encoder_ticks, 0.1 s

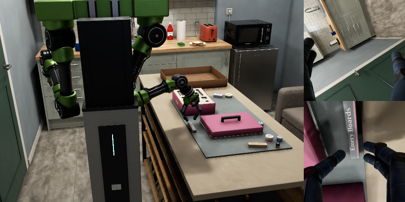R joints 76 -36 142 -8 -67 -167, 118 -435 59, 0 1 -100, -2 100 1, 30, tips 0 -24 145, 12 23 147, -12 23 147. L joints 26 -3 142 0 -109 -48, 498 352 246, 89 -10 -45, -36 45 -82, 126, tips 0 75 145, 12 -74 147, -12 -74 147. Torso joints 688. Base. Camera -1467 -47 827, 92 -10 -38, -11 -99 -2
2917,1641,3663,1953,1281,147,30,0,-24,145,12,23,147,-12,23,147,2345,2014,3659,2051,808,1506,126,0,75,145,12,-74,147,-12,-74,147,688,0,0,2048

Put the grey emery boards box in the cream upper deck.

2924,1633,3654,1955,1300,141,30,0,-24,146,12,23,147,-12,23,147,2345,2014,3659,2051,808,1506,126,0,75,145,12,-74,147,-12,-74,147,688,0,0,2048
